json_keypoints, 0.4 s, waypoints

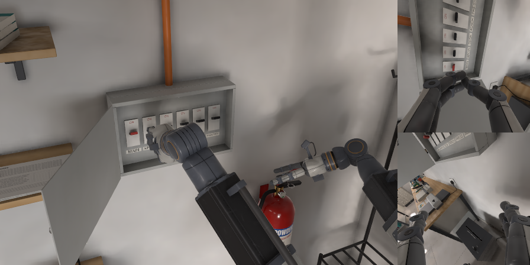R 646 -44 1176, 45 78 -44, 68 -62 -40, 126, tips 0 -75 146, 12 74 147, -12 74 147. L 687 330 1361, 88 2 -47, -47 -5 -88, 0, tips 0 4 144, 12 -4 146, -12 -5 146. Camera -118 548 1833, 81 -35 -47, -39 -92 0
{"right": {"points": [592.7, -137.6, 1229.0, 596.8, 0.8, 1205.1, 696.2, -89.3, 1147.1], "thumb": [0.0, -74.9, 145.6], "index": [11.5, 73.6, 146.7], "middle": [-11.5, 73.6, 146.7]}, "left": {"points": [580.6, 326.8, 1416.9, 681.9, 329.2, 1351.9, 691.3, 330.2, 1369.6], "thumb": [0.0, 3.9, 144.2], "index": [11.5, -4.1, 146.4], "middle": [-11.5, -5.2, 145.6]}}

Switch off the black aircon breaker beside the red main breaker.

{"right": {"points": [593.1, -137.7, 1228.7, 597.0, 0.7, 1204.9, 696.6, -89.2, 1147.0]}, "left": {"points": [659.2, 290.9, 1429.7, 752.5, 300.3, 1354.2, 763.7, 301.4, 1370.9], "thumb": [0.0, 3.3, 143.8], "index": [11.5, -2.8, 146.1], "middle": [-11.5, -4.2, 145.6]}}
